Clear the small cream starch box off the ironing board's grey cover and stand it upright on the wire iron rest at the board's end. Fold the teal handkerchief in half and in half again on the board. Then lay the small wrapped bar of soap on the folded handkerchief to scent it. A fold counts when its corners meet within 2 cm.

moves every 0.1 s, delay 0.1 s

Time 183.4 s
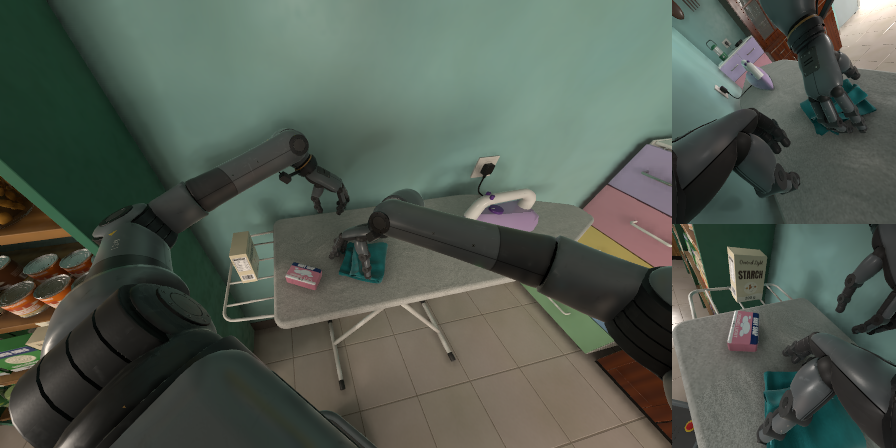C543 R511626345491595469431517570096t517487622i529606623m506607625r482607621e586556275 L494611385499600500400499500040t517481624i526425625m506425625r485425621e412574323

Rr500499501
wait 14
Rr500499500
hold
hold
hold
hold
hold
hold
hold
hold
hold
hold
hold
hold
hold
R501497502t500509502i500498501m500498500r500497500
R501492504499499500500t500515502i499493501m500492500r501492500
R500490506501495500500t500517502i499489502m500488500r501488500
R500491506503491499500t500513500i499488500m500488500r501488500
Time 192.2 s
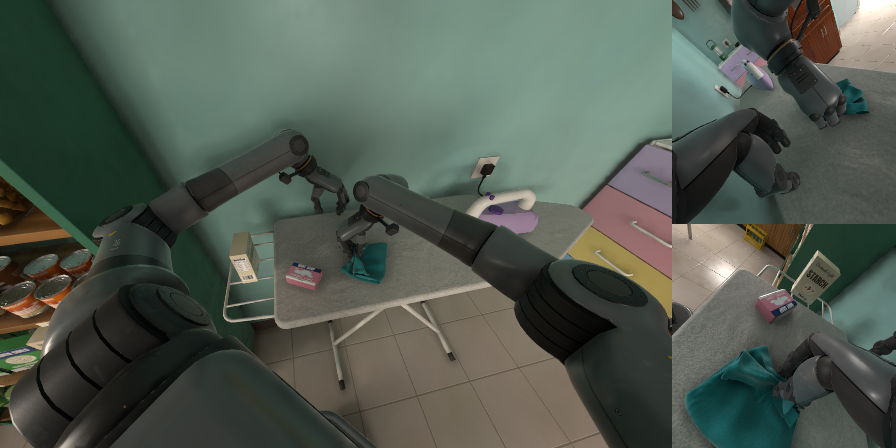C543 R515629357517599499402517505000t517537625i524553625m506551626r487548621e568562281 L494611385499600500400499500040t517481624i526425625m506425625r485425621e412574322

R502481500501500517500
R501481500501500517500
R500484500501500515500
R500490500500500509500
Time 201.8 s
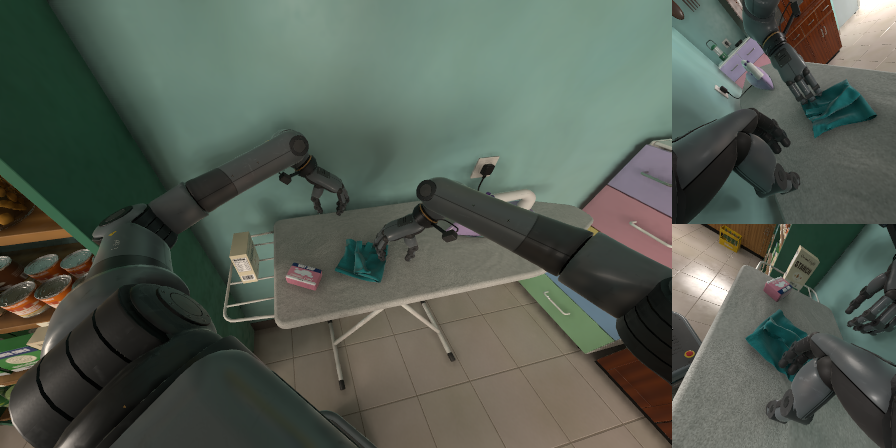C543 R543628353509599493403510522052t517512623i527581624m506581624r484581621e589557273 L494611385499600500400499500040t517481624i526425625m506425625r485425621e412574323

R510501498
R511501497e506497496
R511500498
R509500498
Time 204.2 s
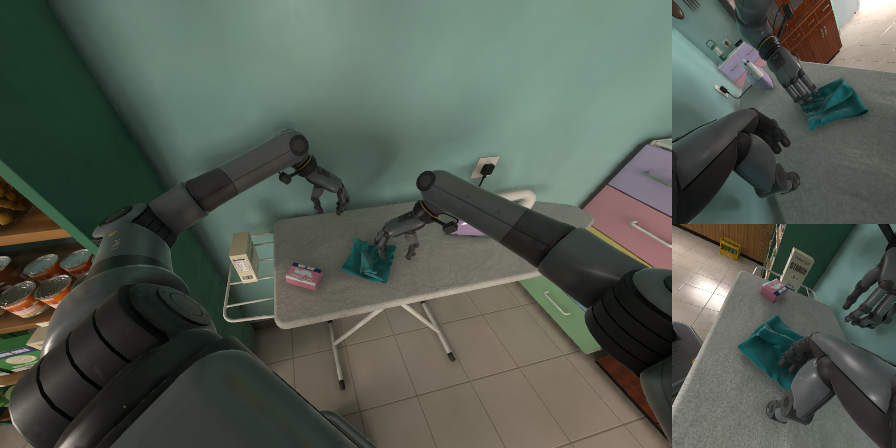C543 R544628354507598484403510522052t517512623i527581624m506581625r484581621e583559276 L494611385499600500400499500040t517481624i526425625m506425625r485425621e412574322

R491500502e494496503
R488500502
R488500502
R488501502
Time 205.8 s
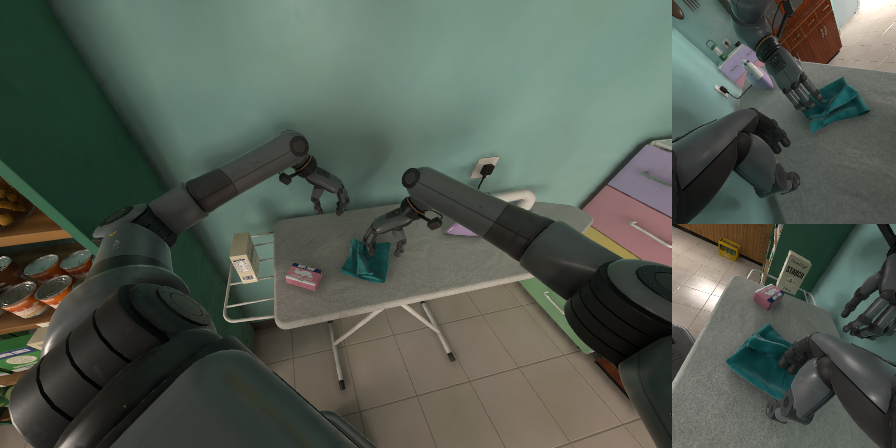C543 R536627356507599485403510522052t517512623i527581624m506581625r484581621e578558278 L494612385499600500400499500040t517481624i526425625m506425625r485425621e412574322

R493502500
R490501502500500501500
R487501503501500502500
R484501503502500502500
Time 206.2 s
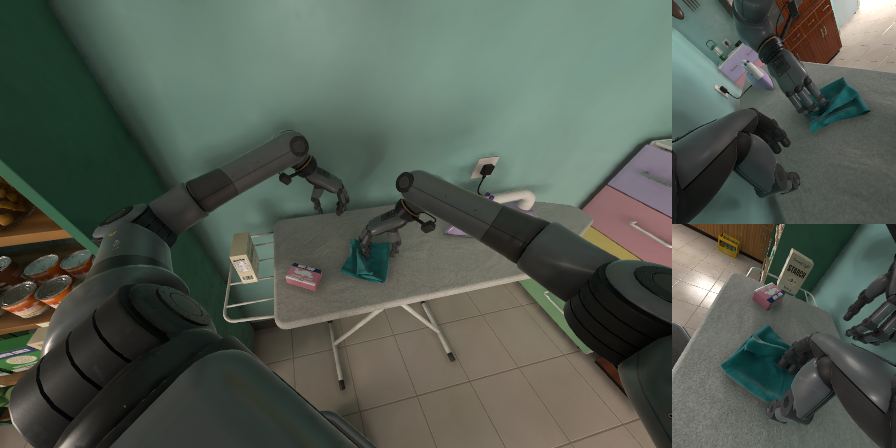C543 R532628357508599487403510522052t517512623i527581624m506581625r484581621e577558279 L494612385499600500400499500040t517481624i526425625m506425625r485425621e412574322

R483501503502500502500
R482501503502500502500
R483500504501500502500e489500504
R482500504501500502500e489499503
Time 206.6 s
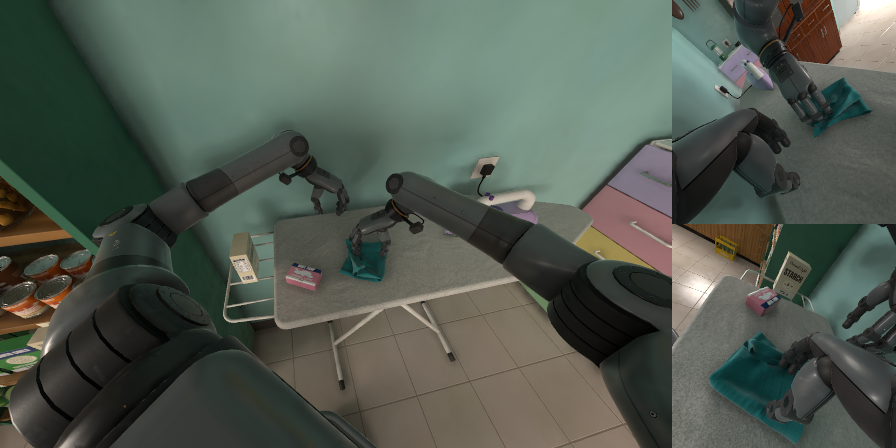C543 R525628358505599490403507522052t517512623i527581624m506581625r484581621e574560280 L494612385499600500400499500040t517481624i526425625m506425625r485425621e412574322

R482501504502500502500e491502502
R482500503e490502502
R484500501501500501500e490501504
R487497500502500500500
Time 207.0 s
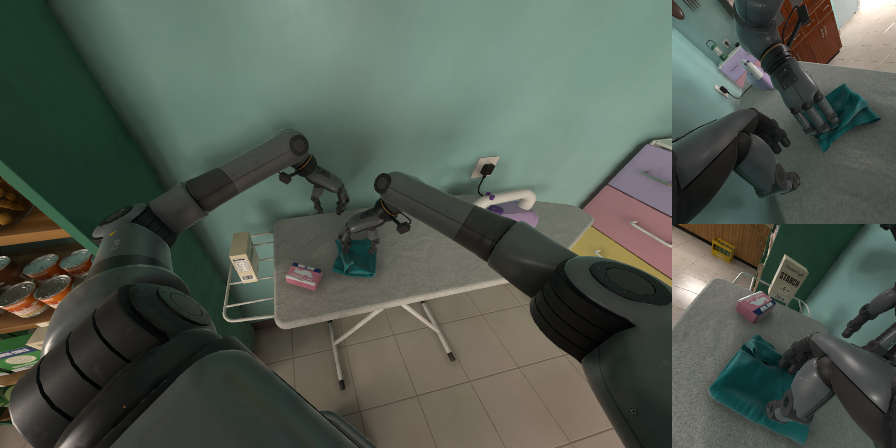C543 R517628360502600492402504522052t517512623i527580624m506581625r484581621e569560281 L494611385499600500400499500040t517481624i526425625m506425625r485425621e412574322

R491494499
R497487496501500499500
R502481493500500498500
R513480486500500496500
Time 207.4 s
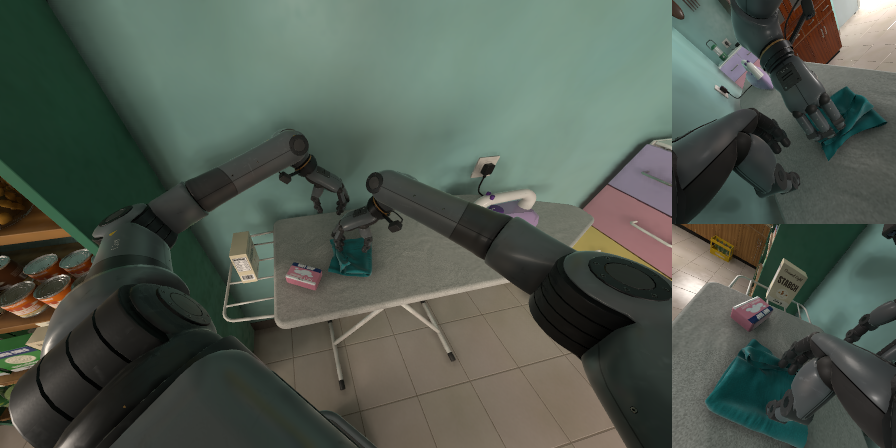C543 R513625360503600494402504522052t517512623i527580624m506581625r484581621e570557281 L494611385499600500400499500040t517481624i526425625m506425625r485425621e412574322

R523483479499500496500e533480489
R531488474500500497500e540480483 Le500499500
R535494470501500497500e542482478
R535502470502500498500
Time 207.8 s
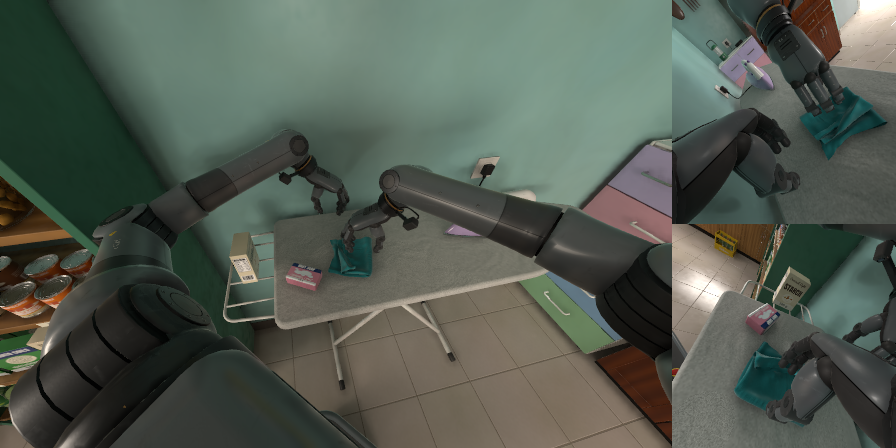C543 R522618352508600494403509522052t517512623i527581624m506581625r484581621e583549276 L494611385499600500400499500040t517481624i526425625m506425625r485425621e412574322

R532505473503499499500
R523507480
R514507488
R506505495
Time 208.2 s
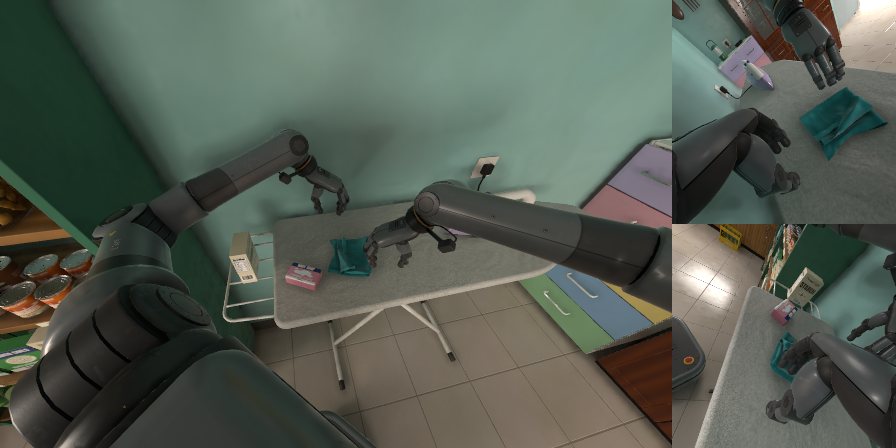C543 R534619341510599498403510522052t517512623i527580624m506581625r484581621e598547266 L494611385499600500400499500040t517481624i526425625m506425625r485425621e412574322

R502501499
hold
hold
R493503504500499506500t500503500i500497500m500497500r500497500
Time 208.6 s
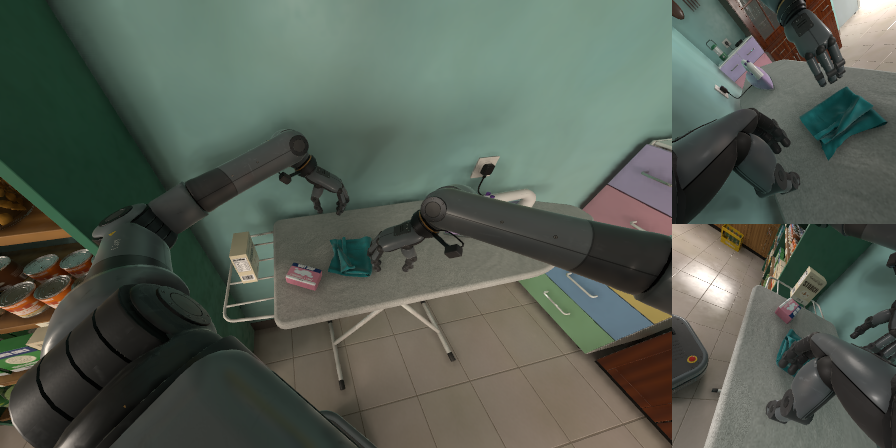C543 R537620339510599498403510522052t517512623i527581624m506581625r484581621e600547265 L494611385499600500400499500040t517481624i526425625m506425625r485425621e412574322

R486505507499498512500t500509500i499492500m500492500r501492500e496518505
R483506508498498513500t500512500i499488500m500488500r501488500
R483506507497499511500t500511500i499488500m500488500r501488500
R484506505497500511500t500510500i499489500m500489500r501488500
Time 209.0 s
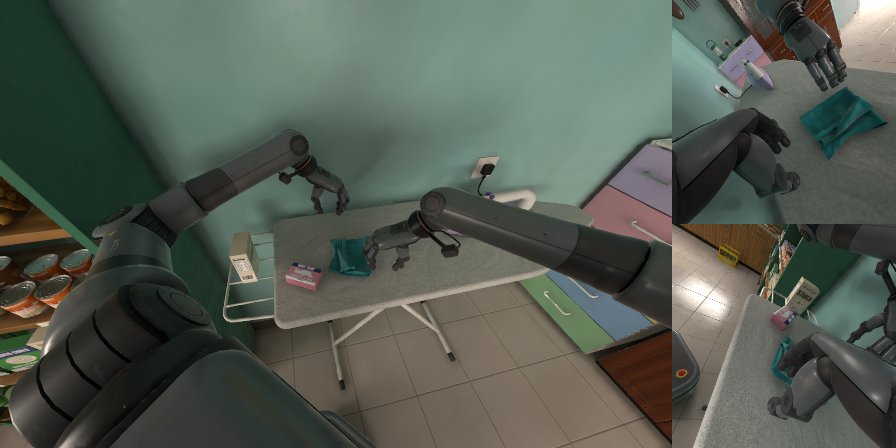C543 R531622341497600496402498519037t517520624i526573625m506573625r485574621e598553267 L494611385499600500400499500040t517481624i526425625m506425625r485425621e412574322

R487505505498500510500t500508500i500495500m500495500r500495500
R491505504497499509500t500503500i500496500m500496500r500496500
R493505503497499507500t500503500
R494505502499500505500t500504499i500497499m500498499
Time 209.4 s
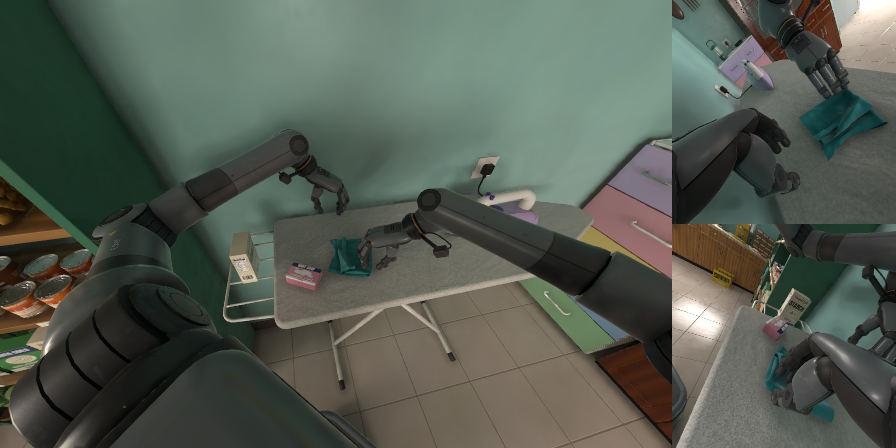C543 R525624344482598491403484519018t517530624i525564625m506564625r486564621e594562269 L494611385499600500400499500040t517481624i526425625m506425625r485425621e412574322

R495504502500500504500t500502500i500499500m500499500
R496504502500500503500
R497504502501500503500
R497505502501500505500
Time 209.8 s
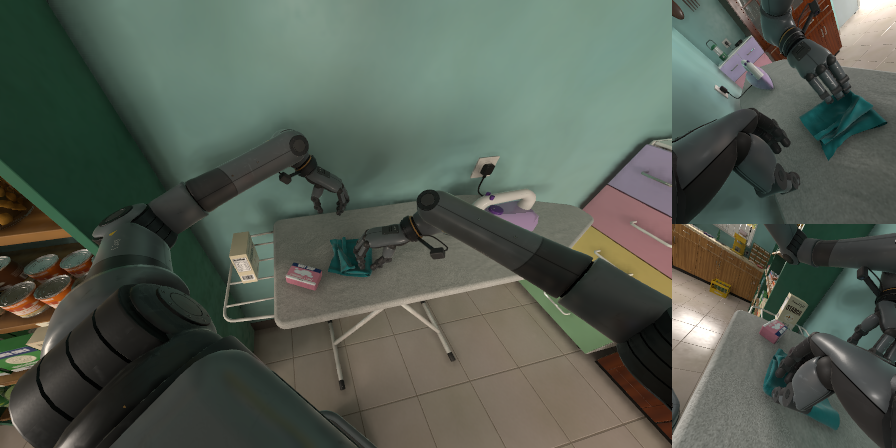C543 R523626344476597490404478519014t517532623i525562625m506562625r486562621e592566269 L494611385499600500400499500040t517481624i526425625m506425625r485425621e412574322

R498504502501500506500
R499503501501500506500
R500502501502500506500
R500501500501500504500
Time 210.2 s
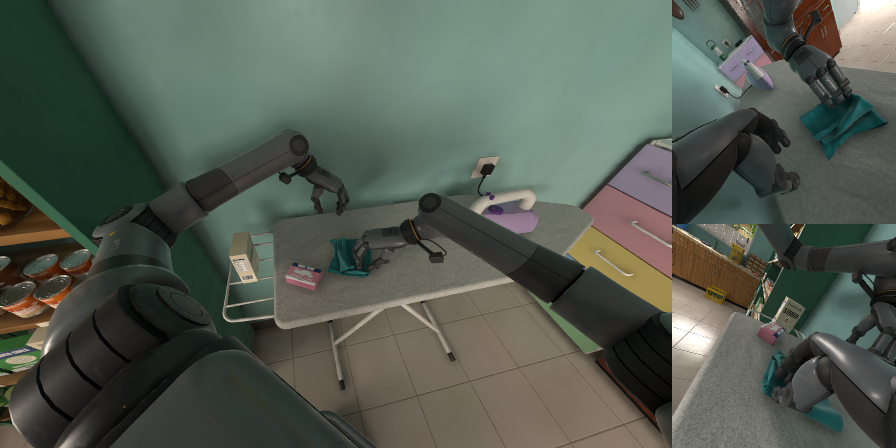C543 R522628345469595492406470518014t517531624i525562625m506562625r486562621e591570269 L494611385499600500400499500040t517481624i526425625m506425625r485425621e412574322

hold
R500500500
hold
Rt500497500i500503500m500503500r500502500
R498501500499500496500t500491500i501508500m500508500r499508500e498491504
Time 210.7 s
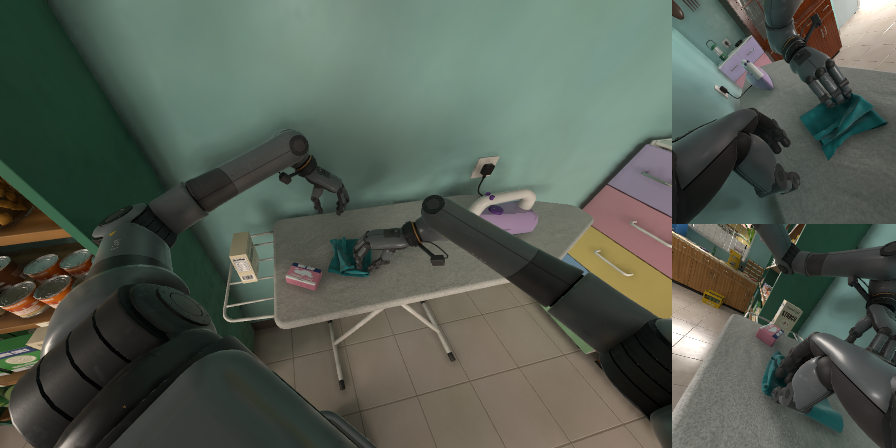C543 R521628345465593492407467518014t517532624i525562625m506562625r486562621e592572268 L494611385499600500400499500040t517481624i526425625m506425625r485425621e412574322

R496501500499500492500t500483499i501513500m500513500r499513500
R495500501499500492500t500476499i502516500m500515500r499512500
R495500501499500494500t500475499i502518500m500516500r499516500
R496501500499500495500t500473498i502518500m500518500r498518500
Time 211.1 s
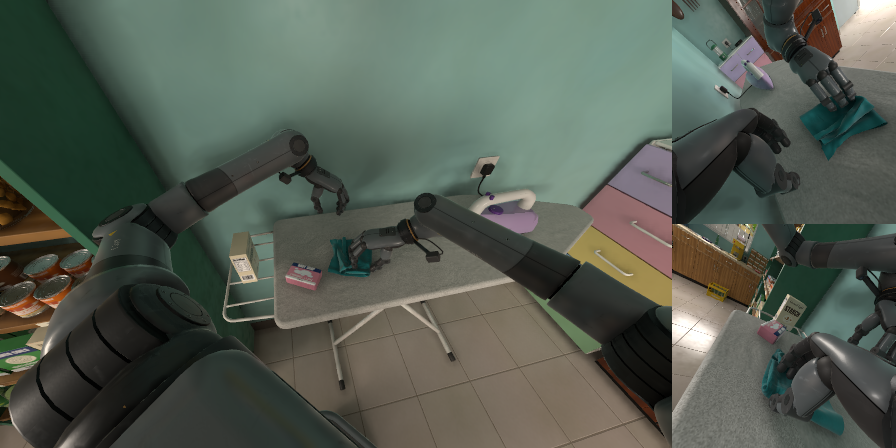C543 R521628346472596491405474518034t517521623i526572625m506572625r485572621e590567270 L494611385499600500400499500040t517481624i526425625m506425625r485425621e412574322

R497502500499500496500t501471497i502517500m500519500r498518500
R498503500499500497500t501469494i502517500m500519500r499516500
R498503501499500498500t501473491i501514498m500516499r499513500
R497502501500500499500
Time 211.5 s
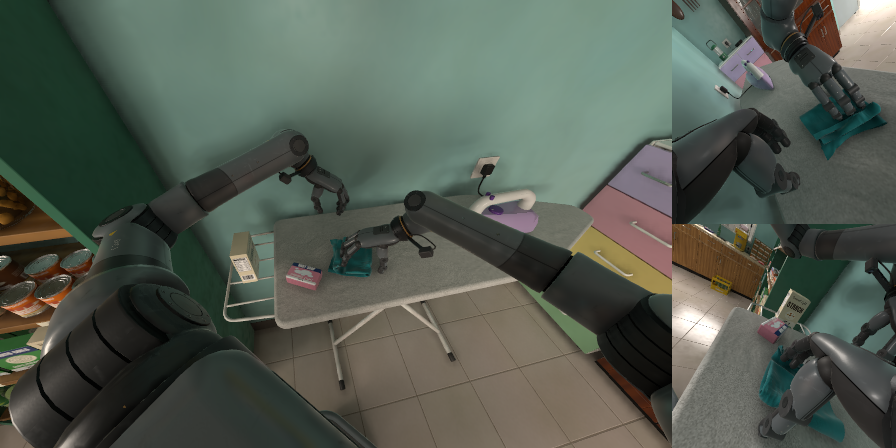C543 R519628346480597490403482519095t518487621i528598625m506598625r483596621e588565272 L494611385499600500400499500040t517481624i526425625m506425625r485425621e412574323

R497500500500500499500t500494496r499507499
R497499500500500498500t499511505i500501500m500501500
R496499500t499515507
R496499501500500499500t499513506r500501500
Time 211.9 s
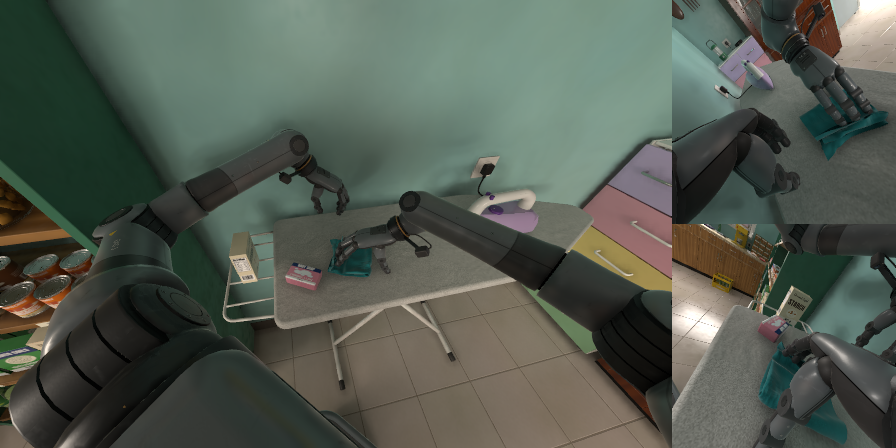C543 R517629346482598489403484519096t518474615i529606623m506607624r482606621e587564273 L494611385499600500400499500040t517481624i526425625m506425625r485425621e412574322

R497500501499500499500
R497500500
R496500500500500499500
R497500500
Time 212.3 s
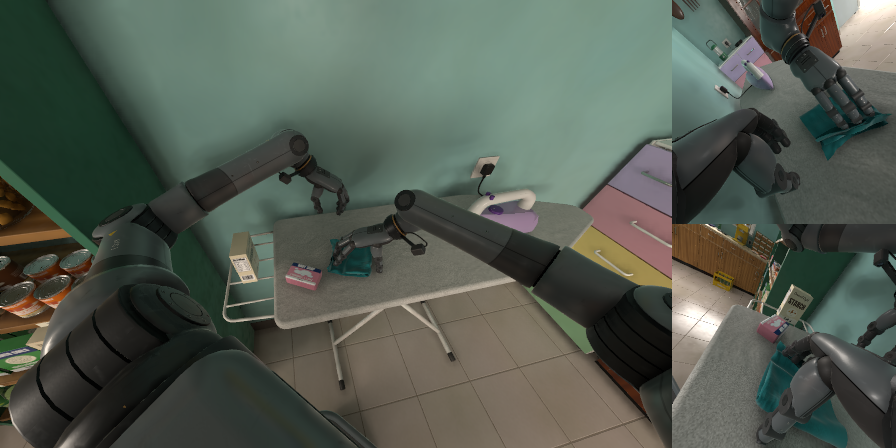C543 R516629346483598489403486519096t517487622i529606623m506607624r482607621e586564274 L494611385499600500400499500040t517481624i526425625m506425625r485425621e412574322

R497500500500500499500
R497500500
R497500501500500499500
R497500501
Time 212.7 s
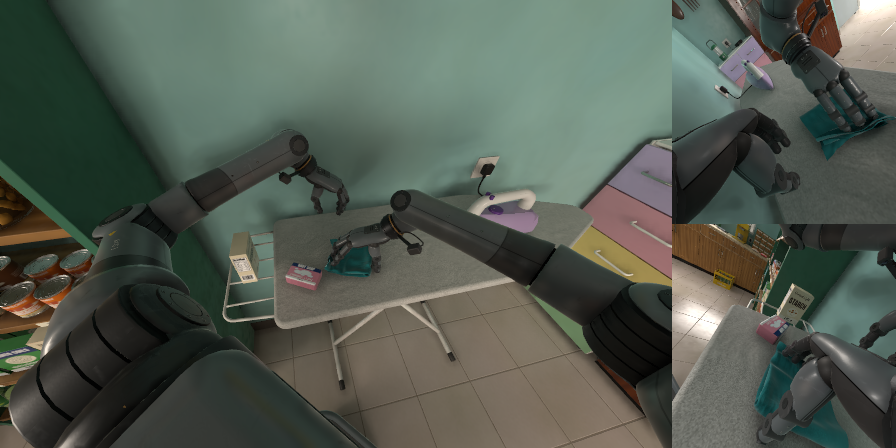C543 R515629347485598489403487519096t517487621i529606623m506607624r482607621e585563275 L494611385499600500400499500040t517481624i526425625m506425625r485425621e412574322

R497500500500500499500
R497500500
R496500501500500499500
R496499501
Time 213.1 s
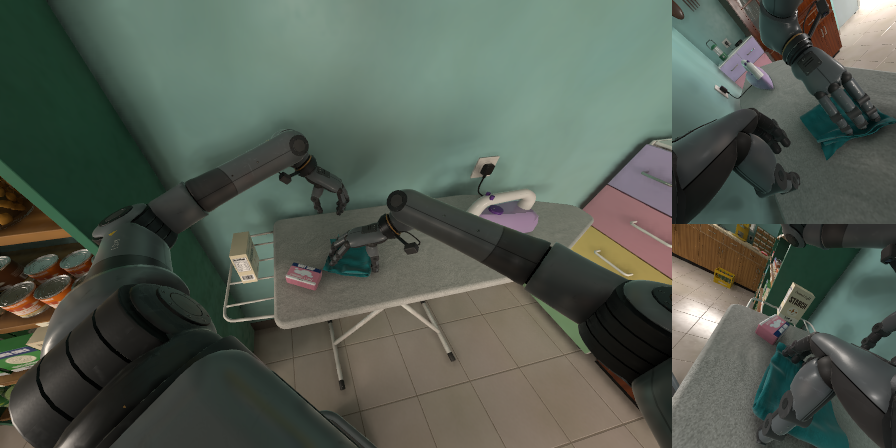C543 R513629347486598489403488519096t517487621i529606623m506607624r482607621e583563275 L494611385499600500400499500040t517481624i526425625m506425625r485425621e412574322

R496499500500500499500
R497500500
R497500500
R497500501
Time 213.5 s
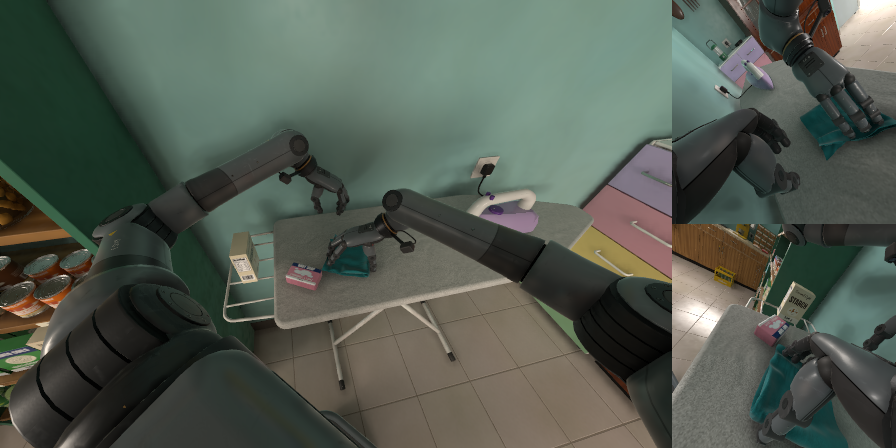C543 R512629347487599488402490519096t517487621i529606623m506607624r482607621e582562276 L494611385499600500400499500040t517481624i526425625m506425625r485425621e412574322

R497500501500500499500
R497500500
R496500500
hold
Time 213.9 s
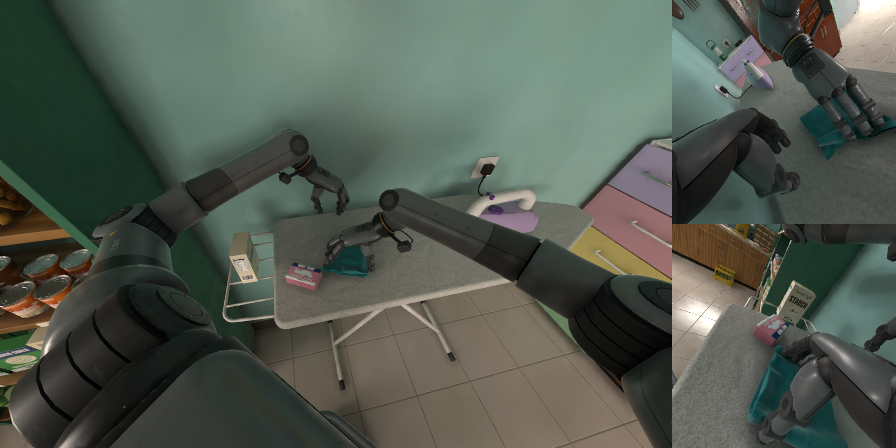C543 R511629348488599488402491519096t517487621i529606623m506607624r482607621e581562276 L494611385499600500400499500040t517481624i526425625m506425625r485425621e412574322

hold
hold
hold
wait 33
R500493500e501492500
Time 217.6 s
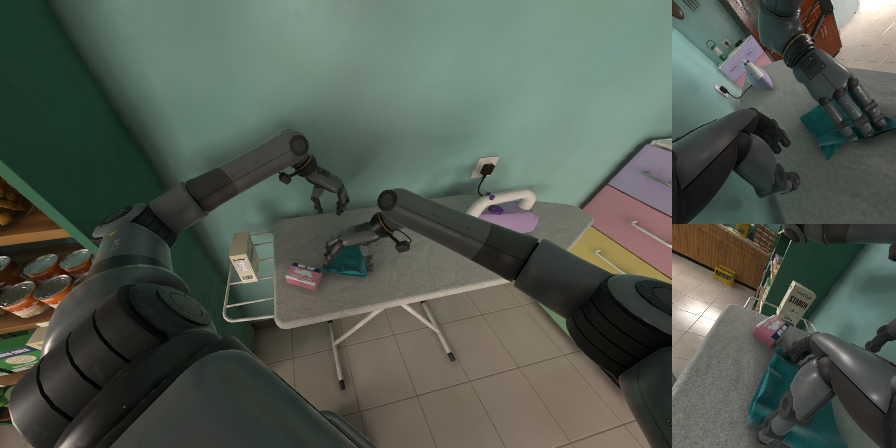C543 R510629348488599488402491519096t517487621i529606623m506607624r482607621e581562277 L494611385499600500400499500040t517481624i526425625m506425625r485425621e412574322

R500486500
R502480500
R507479500
R521481502500500498500
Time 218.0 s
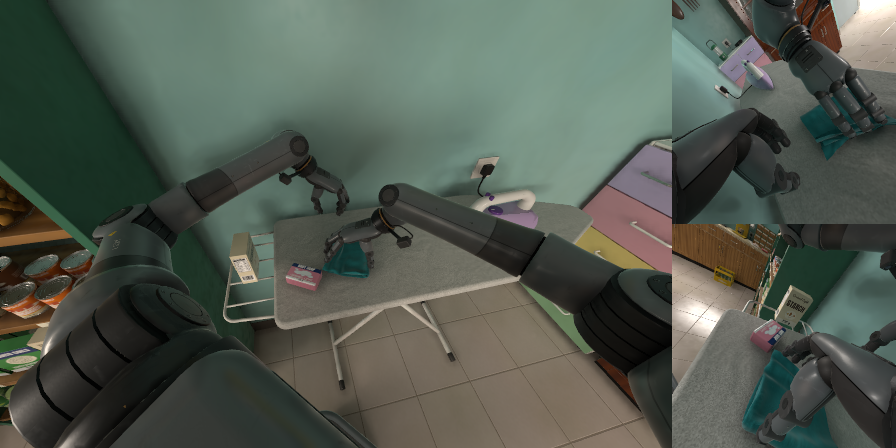C543 R510624348488599489402490519096t517487621i529606623m506607624r482607621e582559277 L494612385499600500400499500040t517481624i526425625m506425625r485425621e412574322

R534487504501500495500
R542492505502500494500e515487493
R544496505502500494500
R543497505502500493500
